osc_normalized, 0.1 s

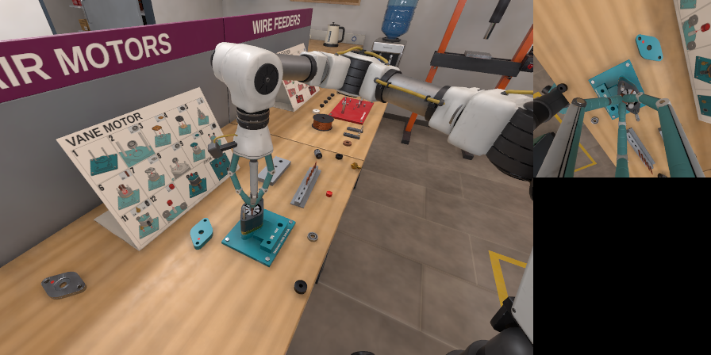R 509 -260 974, 1 -1 -100, 17 -99 1, 0, tips 0 -5 199, 6 4 199, -5 3 199. Base. Camera 463 168 1377, 3 -79 -61, -100 -6 4

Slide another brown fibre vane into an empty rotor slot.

[0.000, 0.000, 0.000, 0.000, 0.000, 0.000, 1.00, 0.000, 0.000, 0.000, 0.000, 0.000, 0.000, 0.000, 0.000, 0.000, 0.000, 0.000, 0.000]
